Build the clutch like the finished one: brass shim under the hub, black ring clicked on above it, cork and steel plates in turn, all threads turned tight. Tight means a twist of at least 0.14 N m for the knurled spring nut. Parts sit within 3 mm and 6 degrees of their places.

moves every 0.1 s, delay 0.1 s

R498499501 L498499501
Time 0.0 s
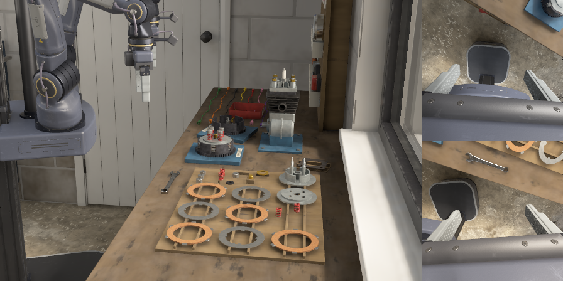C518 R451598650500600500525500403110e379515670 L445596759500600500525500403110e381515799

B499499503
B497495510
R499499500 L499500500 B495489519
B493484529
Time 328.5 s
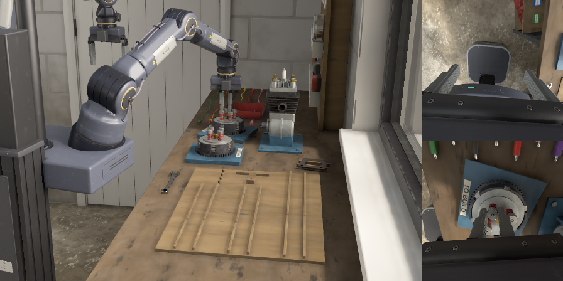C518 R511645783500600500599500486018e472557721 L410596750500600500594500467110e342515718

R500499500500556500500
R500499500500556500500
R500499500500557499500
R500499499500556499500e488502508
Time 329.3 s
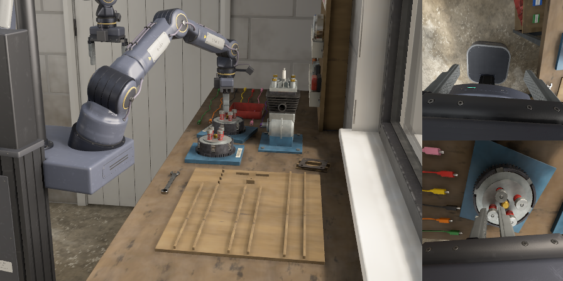C518 R511645783500600500501500400018e465557726 L410596750500600500594500467110e342515718

hold
R499499499500522500500
R499499499500543500500
R499499499500553500500
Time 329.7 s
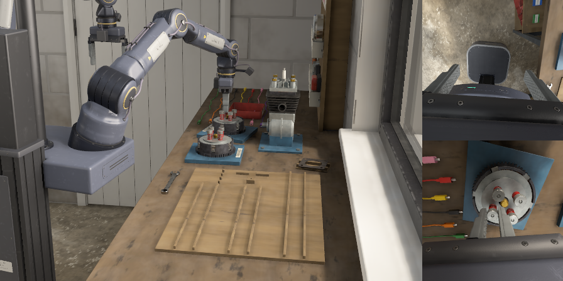C518 R511645783500600500481500402019e465557726 L410596750500600500594500467110e342515718

R499499500500553500500
R499500500500553499500
R499500500500551499500
R499499499500543500500
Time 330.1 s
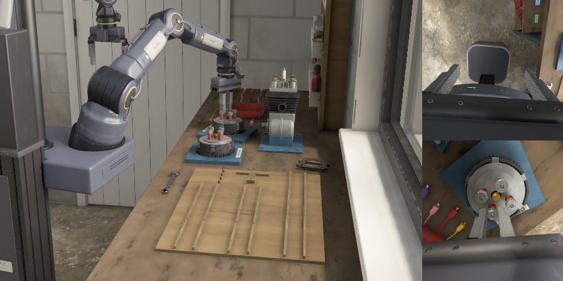C518 R511645783500600500418500442019e461559728 L410596750500600500594500467110e342515718

R500499499500533500500
R499499499500517500500
hold
hold
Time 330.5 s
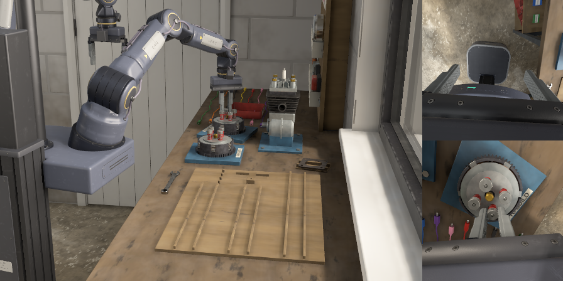C518 R511645783500600500402500478018e460559730 L410596750500600500594500467110e342515718

R499499499500500500510
R499499499500500500507
hold
hold
hold
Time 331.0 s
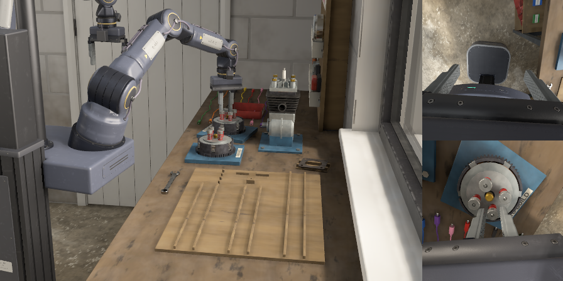C518 R511645783500600500402500478028e460559730 L410596750500600500594500467110e342515718

hold
hold
hold
R499491500
R500483499500497500500
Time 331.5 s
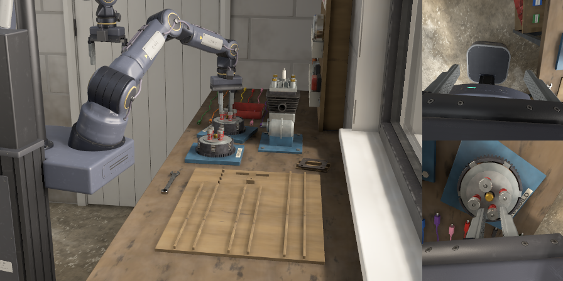C518 R511645783500600500402500478025e460559730 L410596750500600500594500467110e342515718

R501481498501480499500
R503486497500461499500
R506491496500451500500
R508495495500449500500
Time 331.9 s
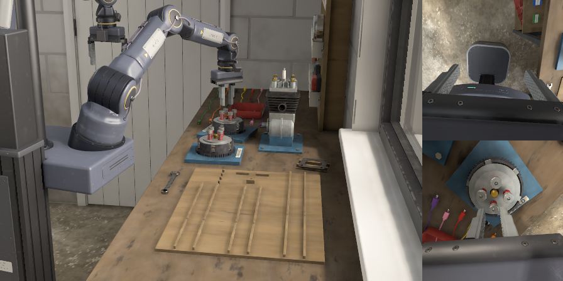C518 R512638782501600500417500444025e460556727 L410596750500600500594500467110e342515718

R508497495500449500500
R508499495500448500500e510503496
R508501495500449500500
R508503495500450500500
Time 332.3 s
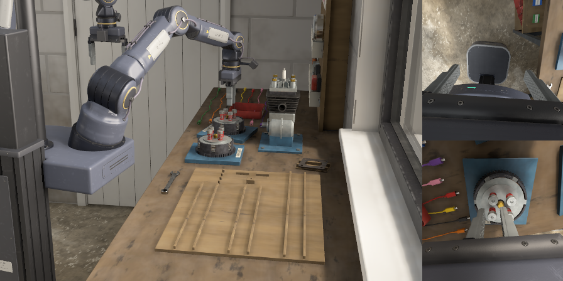C518 R516637780500600500478500402025e465555724 L410596750500600500594500467110e342515718

R506506496500449500500
R504508497500453499500
R502509498500471499500
R500509498500488500500
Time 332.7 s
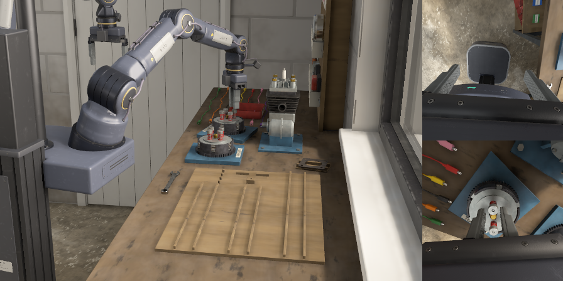C518 R519641779501600500546500411025e470557722 L410596750500600500594500467110e342515718

R499509499
R499508499
hold
R498501500500498500500
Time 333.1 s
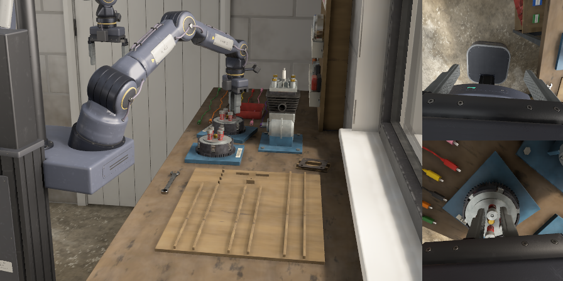C518 R519645779500600500550500413025e471558722 L410596750500600500594500467110e342515718

R498499500500484500500
R499499499500471500500
R500498499500477499500
hold
